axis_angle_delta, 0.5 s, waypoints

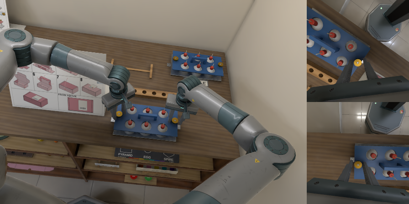R 620 -264 65, 0 0 -100, -13 99 0, 40. L 556 -15 66, 0 0 -100, -83 56 0, 40. Base. Camera 102 -221 950, 54 8 -84, 31 -94 12

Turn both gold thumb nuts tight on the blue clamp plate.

right position: 0.0 0.0 0.1; rotation: 0.01 0.00 1.00 12.7
left position: 0.0 0.0 -0.1; rotation: 0.00 0.00 1.00 12.7
base: 0.0 0.0 0.0
